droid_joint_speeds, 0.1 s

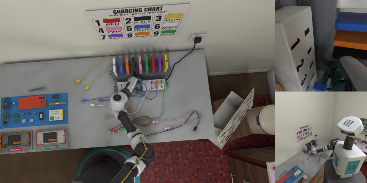R joints -14 45 73 -20 -66 44, 239 -697 868, -52 -60 -60, 74 -67 3, 11, tips 17 28 107, 17 64 108, 7 44 67, -10 42 58, -22 40 53. Torso joints 430. Base. Camera 82 -497 2091, 12 -12 -99, -74 -67 -1

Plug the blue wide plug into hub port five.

[-0.01, 0.03, 0.02, 0.03, -0.01, -0.01, 0.88, 0.000, 0.000, 0.000, -0.001, 0.004, -0.012, 0.000, -0.004, 0.030, 0.000, 0.011, -0.013, -0.009, -0.002, -0.012, 0.000, 0.000, 0.000, 0.00]
